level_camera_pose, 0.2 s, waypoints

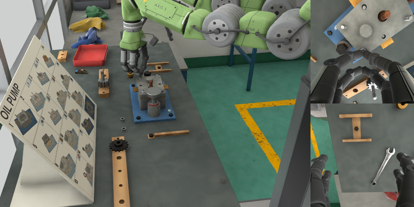R -19 495 1274, 0 100 0, -99 0 -13, 126, tips 18 -74 147, 18 74 146, -18 74 147, -18 -75 147. L -76 512 1007, 0 100 0, -53 1 -85, 0, tips 18 7 145, 18 -6 146, -18 -5 146, -18 6 145. Base. Camera 606, -1 54 84, 100 2 0
R495624569500600500401500487126t500500500i500500500m500500500r500500500 L481628502500600500447501415000t500500500i500500500m500500500r500500500 B500500500

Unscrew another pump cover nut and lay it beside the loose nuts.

R495624568t500500499m500501500 L480628500500600501489501401000t500488494i500521489m500519490r500480490
